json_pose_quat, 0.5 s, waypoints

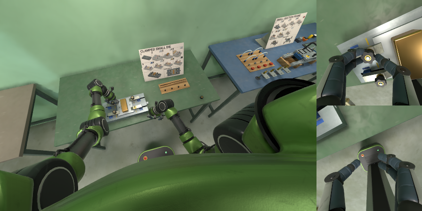R 388 -70 111, 0 0 -100, -26 -97 0, 41, tips 0 -30 146, 12 28 146, -12 29 147. L 618 246 93, 7 12 -99, -44 -88 -14, 23, tips 0 21 145, 12 -19 146, -12 -19 146. Base. Camera 94 -15 957, 42 -11 -90, -25 -97 0
{"right": {"position": [0.388, -0.070, 0.111], "rotation": [0.001, 0.992, -0.130, -0.002], "gripper": 0.041, "thumb": [0.000, -0.030, 0.146], "index": [0.012, 0.028, 0.146], "middle": [-0.012, 0.029, 0.147]}, "left": {"position": [0.618, 0.246, 0.093], "rotation": [0.068, -0.971, 0.230, -0.020], "gripper": 0.023, "thumb": [0.000, 0.021, 0.145], "index": [0.012, -0.019, 0.146], "middle": [-0.012, -0.019, 0.146]}, "base": [0.000, 0.000, 0.000]}

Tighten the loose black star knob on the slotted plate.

{"right": {"index": [0.012, 0.028, 0.147], "middle": [-0.012, 0.028, 0.146]}, "left": {"position": [0.617, 0.250, 0.093], "rotation": [0.044, -0.653, 0.754, -0.055], "gripper": 0.008, "thumb": [0.000, 0.014, 0.143], "index": [0.012, -0.014, 0.145], "middle": [-0.012, -0.013, 0.144]}}
